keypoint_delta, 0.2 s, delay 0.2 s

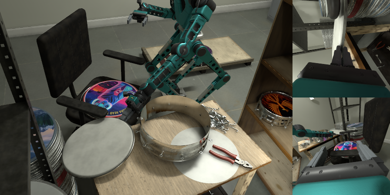R -45 849 1724, -25 7 -96, -97 -2 25, 94. L -89 1024 996, -56 32 -77, 36 93 12, 9. Camera 1628, 2 66 75, 100 -3 0

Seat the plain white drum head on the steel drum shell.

R500500500 L499496500502490495508506497
